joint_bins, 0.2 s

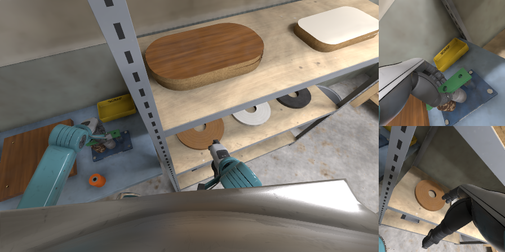R joints -21 12 -36 131 -26 -74 36, 262 -109 127, 0 0 -100, 100 0 0, 96, tips 15 -12 123, 21 106 124, 4 106 125. L joints -2 24 -9 106 3 -66 35, 418 317 98, 0 0 -100, -96 -29 0, 24, tips 15 -26 124, 22 -65 125, 5 -65 125. Torso joints 462. Base. Camera 93 -6 702, 49 -4 -87, -9 -100 0

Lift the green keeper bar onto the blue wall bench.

128 128 128 128 128 128 128 255 128 128 128 128 128 128 128 128 128 118 136 128 150 138 122 121 24 128 128 128 128 128 128 128 128 128 128 128 128 128
